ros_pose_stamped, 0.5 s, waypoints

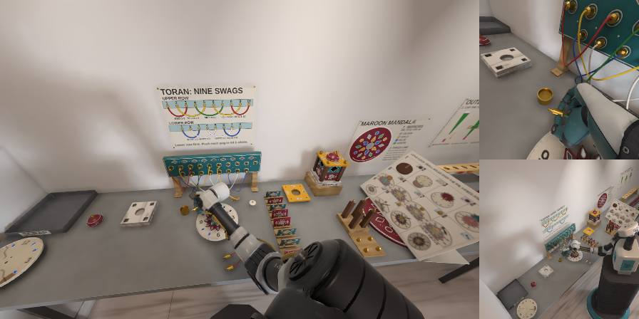R 571 -273 45, 11 40 -91, 96 -28 -1, 2, tips 18 34 106, 18 57 108, 7 45 63, -10 41 57, -22 41 51. Base. Head -45 35. Camera 57 -66 717, 58 -58 -58, -71 -71 0
pose: {position: {x: 0.5706, y: -0.2734, z: 0.0448}, orientation: {x: -0.782, y: -0.586, z: -0.166, w: 0.131}}
gripper: {position: 0.0019}
thumb: {thumb_x: 0.0176, thumb_y: 0.0340, thumb_z: 0.1060}
index: {index_x: 0.0183, index_y: 0.0573, index_z: 0.1081}
middle: {middle_x: 0.0065, middle_y: 0.0446, middle_z: 0.0634}
ring: {ring_x: -0.0096, ring_y: 0.0412, ring_z: 0.0571}
little: {little_x: -0.0216, little_y: 0.0414, little_z: 0.0513}
base: {forward: 0.0000, left: 0.0000, turn_left: 0.000}
head: {pan: -0.784, tilt: 0.610}

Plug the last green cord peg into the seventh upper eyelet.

pose: {position: {x: 0.5727, y: -0.2851, z: 0.1085}, orientation: {x: -0.868, y: -0.390, z: -0.211, w: 0.224}}
gripper: {position: 0.0000}
thumb: {thumb_x: 0.0179, thumb_y: 0.0376, thumb_z: 0.1044}
index: {index_x: 0.0197, index_y: 0.0521, index_z: 0.1053}
middle: {middle_x: 0.0065, middle_y: 0.0448, middle_z: 0.0634}
ring: {ring_x: -0.0106, ring_y: 0.0424, ring_z: 0.0564}
little: {little_x: -0.0213, little_y: 0.0415, little_z: 0.0511}
